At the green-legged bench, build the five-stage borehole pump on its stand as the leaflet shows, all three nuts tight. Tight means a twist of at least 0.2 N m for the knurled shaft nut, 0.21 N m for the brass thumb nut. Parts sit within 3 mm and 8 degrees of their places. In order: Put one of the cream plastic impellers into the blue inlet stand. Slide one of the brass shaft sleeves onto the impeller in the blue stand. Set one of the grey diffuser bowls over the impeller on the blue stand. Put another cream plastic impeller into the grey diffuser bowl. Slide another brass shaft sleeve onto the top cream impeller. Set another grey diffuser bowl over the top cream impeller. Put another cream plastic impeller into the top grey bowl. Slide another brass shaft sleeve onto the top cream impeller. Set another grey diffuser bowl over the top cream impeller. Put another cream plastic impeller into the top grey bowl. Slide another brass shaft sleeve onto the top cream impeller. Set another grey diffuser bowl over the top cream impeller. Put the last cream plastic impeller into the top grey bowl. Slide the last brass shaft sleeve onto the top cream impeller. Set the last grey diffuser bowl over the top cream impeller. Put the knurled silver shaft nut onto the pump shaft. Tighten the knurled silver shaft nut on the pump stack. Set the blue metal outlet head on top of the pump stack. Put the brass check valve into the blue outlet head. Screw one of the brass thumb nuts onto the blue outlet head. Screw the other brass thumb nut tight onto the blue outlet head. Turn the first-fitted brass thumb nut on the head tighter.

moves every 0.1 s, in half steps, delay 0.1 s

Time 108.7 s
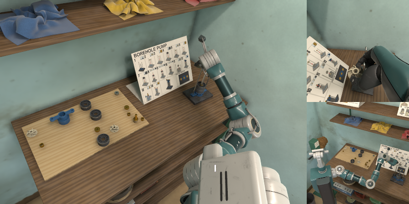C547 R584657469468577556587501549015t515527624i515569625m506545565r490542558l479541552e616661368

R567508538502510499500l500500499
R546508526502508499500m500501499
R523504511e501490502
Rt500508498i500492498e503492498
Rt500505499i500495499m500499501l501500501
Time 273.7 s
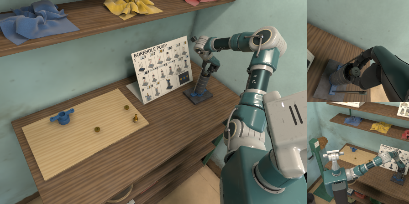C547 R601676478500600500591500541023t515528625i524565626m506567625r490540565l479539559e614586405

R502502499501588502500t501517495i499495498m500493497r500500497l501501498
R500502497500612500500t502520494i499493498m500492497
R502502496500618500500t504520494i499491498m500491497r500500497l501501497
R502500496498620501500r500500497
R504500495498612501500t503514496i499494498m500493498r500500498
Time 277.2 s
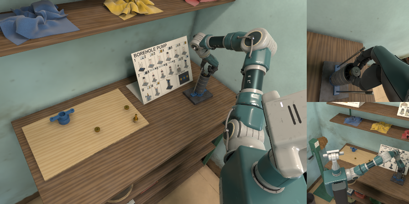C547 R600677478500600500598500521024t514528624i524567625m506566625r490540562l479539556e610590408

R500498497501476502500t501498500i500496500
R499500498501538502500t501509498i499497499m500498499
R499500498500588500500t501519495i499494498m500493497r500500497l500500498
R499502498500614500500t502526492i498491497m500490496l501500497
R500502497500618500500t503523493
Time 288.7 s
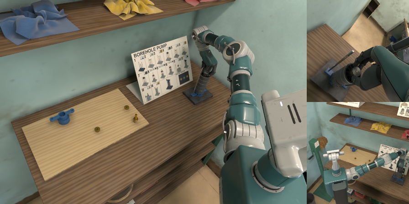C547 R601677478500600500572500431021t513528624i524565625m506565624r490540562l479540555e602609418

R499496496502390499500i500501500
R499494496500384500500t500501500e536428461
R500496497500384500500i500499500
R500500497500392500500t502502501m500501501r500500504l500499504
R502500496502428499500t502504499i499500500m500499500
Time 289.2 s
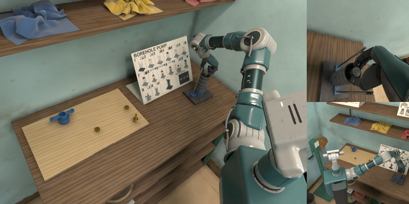C547 R601677478500600500598500521023t513527624i524565625m506566625r490540562l479540556e609590409

R502498496500476500500t503512497i499496499m500496499r500501501l500500501
R502498499500540500500t502520494i499492498m500491497r500500497l501500497
R502500499500588500500t502522493i499491498m500491497l501501497
R502500499500614500500t502523493i499491498r500500497l501501497
R502500496501620502500m500491497r500500497l500500498
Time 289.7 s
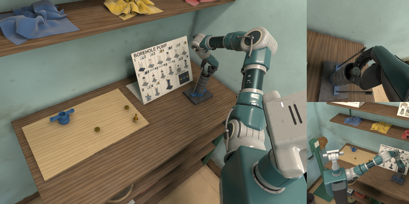C547 R600677478500600500600500505019t514530624i523564625m506564624r491540562l479539556e609589408

R504500495501620502500t504521493i499491497l500500498
R504500495498612501500t504515495i499493498m500493497r500500498
R505502494498576501500t501505499i499498499m500497499r500500501l500501500
R504502492498528501500t500499500i500501500m499500500l500500501
R503500493501464502500t500499500i500502500m500501500
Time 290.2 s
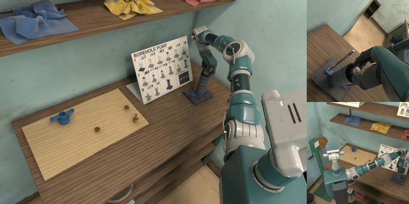C547 R601677479500600500570500429020t513530624i523564625m506565625r491540560l479540554e602608418

R501500494500416500500t501499500i500502500m500502500
R501496494502390499500i500502500
R499496496502384499500i500501500m500501500
R500496497502384499500m500499500e541436458
R500496497500392500500t501501500i500499501r499500505l500499505
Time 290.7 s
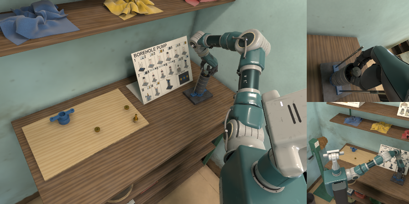C547 R601677478500600500600500501024t514527624i524567625m506567625r491540561l479540555e606593411

R502498496500428500500i500497501m500496501
R502498496500476500500i500496500
R500500500500540500500t501509498i500497499m500498499r500501500l501501500
R499502498500588500500t501518495i499495498m500495497r500500497l501501497
R499502498500612500500t502522493i499494497m500494496
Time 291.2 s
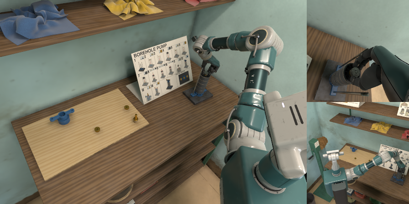C547 R601677478500600500597500523021t514528624i524564625m506564625r490540565l479539559e611586406

R500500497500618500500t504519494r500500497
R502500496501620502500t505519494i499491497m499491496r500500497l501500498
R505500494501612502500t504515496i499493498m499492497r500500498l500500498
R505500494498574501500t501505499i499497499m500497499r500500501l501500500
R505500494498534501500t499499500i500501500m501501500l500500501
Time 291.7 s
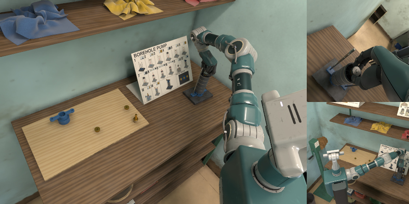C547 R600677478500600501574500433019t513530624i524564625m506564624r490540561l479540555e602605417

Rt500499500i500502500m501502500
Rl500500501
hold
Ri500499500
R501498494500492500500i500499500
R501498494500454500500
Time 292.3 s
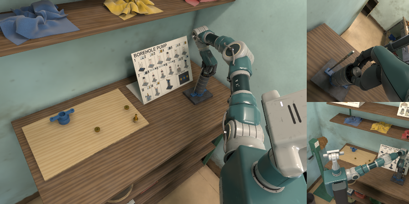C547 R601677478500600500569500427023t512528624i524566625m507566624r490540563l479539557e602609418

R501496494502412499500
R500494493502390499500
R501494494502384499500t500502499
R500496497500384500500t499502499m500499500
R502498499500390500500t501500500i500500501m500499501r500500503l500500503
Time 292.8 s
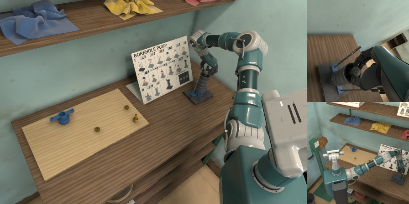C547 R601677478500600500599500490023t514528624i524565625m507567624r490540563l479539557e606593411

R502498499500428500500t501499501i500502501m500497501
R500498497502476499500m500499501
R500500500503538500500t501508498i499497499m500498499r500500499l500500499
R500502500501586502500t502517495i499492498m499495497r500500497l501500497
R499500498498612501500t503523492i498489497m499492496e463580554
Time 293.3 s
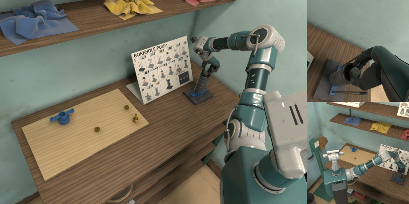C547 R601677478500600500595500532023t514527625i524566625m507564625r490540566l478539560e610585406

R500500497498618501500t504521493r500500497l501501497
R502500496500620500500t504521493i499490497m500491496r500500497
R504500495500612500500t503515496i499492498m500493498r500500498
R505500494498576501500t501505499i500497499m500498499r500500501l500499501
R505500494500526503500t500499500i500501500m500501500
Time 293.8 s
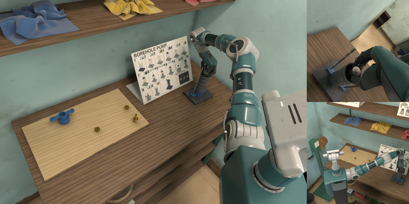C547 R600677478501600500579500438018t513530623i524564625m506564624r490540561l479540556e602606417

R504498495501464502500
R501498494502414499500
R501496494502388499500
R499496496502384499500
R500496497502384499500i499500500
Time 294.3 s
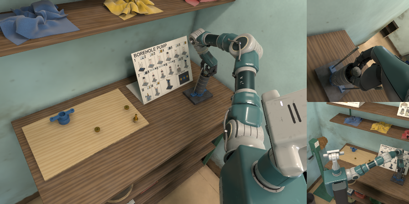C547 R601677478500600500595500470023t514528624i524565625m506566624r490540563l479539557e605597413

R500498497500392500500t501499501i500498501m500501501r500500503l500500503
R502498496500428500500t502504500i500499500m500499500
R502498499500476500500t502513497i499495498m500495498r500501500l501500500
R500500500500538500500t502521493i499491496m500491496r500500497l501500497
R500500500500588500500t501516495i499494498m500495498r500500497
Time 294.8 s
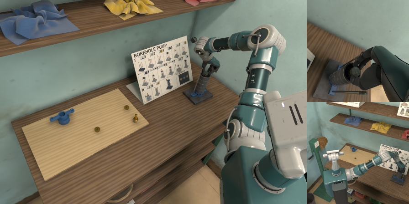C547 R601677478500600500591500541021t515528624i524564625m506564624r490540565l479539559e612584404

R502500499500614500500t502517495i499494499m500495499r500500497l501500497
R502500496501620502500t504518494i499493498m500493498r500500497
R504500495501620502500t505520494i499491498m500491497l500500498
R504500495498612501500t504515496i499493498m500493498
R505500494498576501500t501505499i499498499m500498499r500500501l500500501
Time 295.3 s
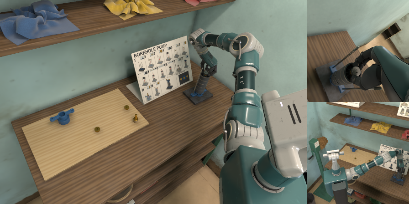C547 R600677478500600501589500454018t513530624i524564625m506564624r491540560l479539555e603600415

R505500494500528500500t500499500i499501500m500501500
R503500493500464500500t500499500i500502500m500502500
R501498494500414500500t501499500
R499496496500390500500e529424465
R501496494502384499500
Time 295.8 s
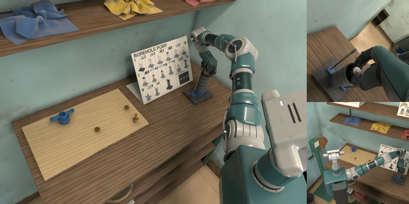C547 R601677478500600500587500451023t513528624i524565625m506567625r491540561l479539556e603601415

R500496497502384499500t499501499m500499500
R500496497500392500500t502501500i500499501m500499501r499500505l500500504
R500498497500428500500t502500501i500497501m500497501
R502500496501476502500t502503500i499500500m499500500
R502500499501540502500t502512497i499496498m500496498r500501499l500500499
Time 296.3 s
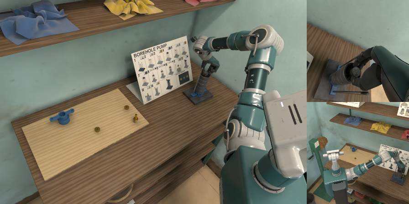C547 R601677478500600500592500540023t514527624i524565626m506565625r490540565l479539559e612585405

R500500500500588500500t501516495i499495497m500496497r500500497l501500497
R499500498500612500500t502513497i500496499m500497499
R500500497500618500500t503514496i499495499m500496499r500500497l501501497
R502500496500620500500t505515496i499493498m500494498r500500497
R504500495498612501500t504512497i499494498m500494498r500500498l500500499
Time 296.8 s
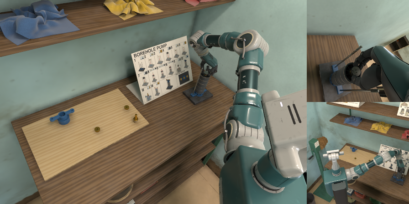C547 R600677478500600500599500484020t513530624i524565625m506565624r490540563l479539557e605596413

R505500494498576501500t501504499i500498499m500498499r500500501l500499501
R505500494500534500500t499499500i500501500m500501500r500500502
R504500492500510500500t500499500i500502500m500502500
R503500493
hold
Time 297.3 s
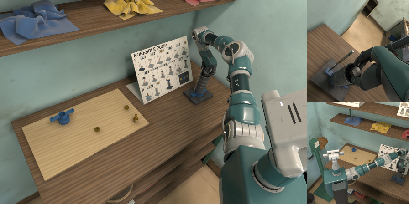C547 R601677478500600500569500427022t512528624i524566625m506566624r490540563l479539556e601609418

Ri500499500m500499500
R503498493501492502500i500499500
R501498494503454500500
R501496494502412499500
R501494494502388499500
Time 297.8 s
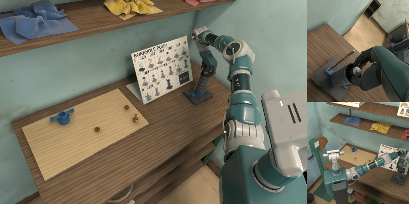C547 R601678479500600500577500436023t513528624i524565625m506566624r490540563l479539556e602606417

R500496497500384500500t500502499
R500496497500384500500e541438458
R500498497502392499500t502500500i500500501m500501501r500501503l500500503
R502498496502428499500t502499501i500497501
R502498496500476500500i500501501
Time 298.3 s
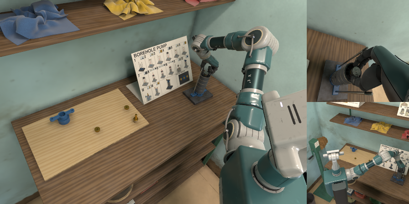C547 R601677478500600500596500529023t514528624i524566625m506566625r490540563l479539557e610586406

R500500500500540500500t501508499i499498499m500496499r500500499
R500502500500588500500t501517495i499494497m500493497r500500497l501500497
R499502498500612500500t502517495m500493497
R500500497500618500500t503517495i499493498m500494498r500500497
R502500496501620502500t504518494i499492498m499492497r500500497l501501497
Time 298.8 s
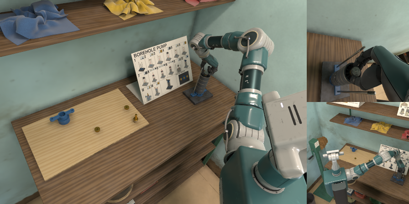C547 R601677478500600500600500494019t513530624i524564625m506564624r490540563l479539557e606592410

R504500495500612503500t503514496i499493498m499493498r500500498l500500498
R505500494498576501500t501504499i500498499m500498499r500500501l500500501
R505500494498528501500t500499500i500501500m501501500
R503498493500464500500t500499500
R501498494502414499500
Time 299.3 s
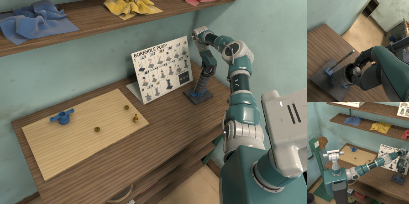C547 R600677478500600500570500429021t513529624i524565624m506565624r490540562l479539556e601609418

R501496494502388499500
R499496496502384499500i500499500
R500496497500384500500
R500498497500392500500t502500501i500499501m500498501r500500503l500500503
R502498496500428500500t502503500i499500500m499499500
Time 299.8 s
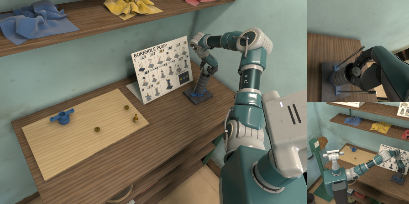C547 R601677478500600500599500511023t513527624i524565625m507566625r490540563l479539557e607589408

R500498497500476500500t502512497i499496499m499496498r500500501l500500501
R500500500501540502500t502520493i499492497m499493496r500500497l501500497
R500500500501588502500t501515495i499494498m500495498l501500497
R502500499500612500500t503516495i499494498m500495498r500500497
R502500496500618500500t504518495i499493498m500493498r500500497l501500498
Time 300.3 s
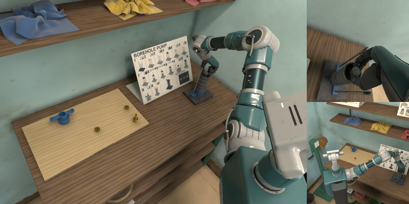C547 R601677478499600500599500514019t514530623i523564625m506564624r490540563l479539557e608588408

R502500496500620500500t505520494i499491498m500492497l500500498
R504500495498612501500t503515496i499494498m500494498
R505500494498576501500t501504499i499498499m500498499r500500501l500500501
R505500494501528502500t499499500i499500500m500501500
R503498493501464502500t500499500i500501500
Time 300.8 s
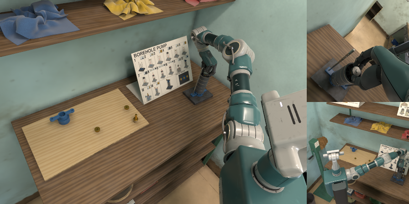C547 R600677478500600500572500430019t513530624i523564625m506564624r491540560l479539555e601608418

R501498494500414500500e521442478
R501498494502390499500
R499496496502384499500i500499500
R500496497502384499500i500499500
R500496497500392500500t501500500i500500501m500502501r499500505l500500504
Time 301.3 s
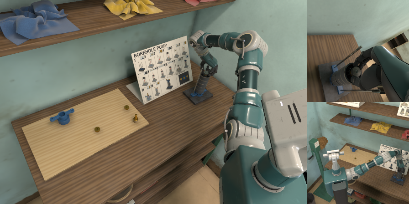C547 R601677478500600500600500490023t514527624i523565625m506566624r491540561l479539556e606593411

R500498497500428500500t502503499m500501500
R500498497500476500500t502512497i500496499m500496499r500501502l500500501
R502500499500540500500t502520494i499492497m500492497r500500497l501500497
R502500499500588500500t502522493i499491497m500491497r500500497l501500497
R502500499500612500500t503522493i499491497r500500497l501500497
